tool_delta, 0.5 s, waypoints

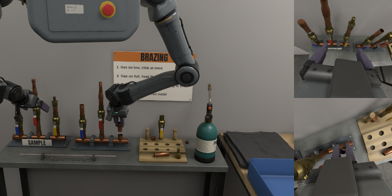R -122 580 1313, 8 91 42, 99 0 -17, 20. L -496 466 1211, 14 62 77, 98 0 -18, 94. Base. Camera 1472, 1 32 95, 100 -3 0

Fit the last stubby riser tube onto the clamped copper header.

R494501516500500500480 L500500500 B500500500
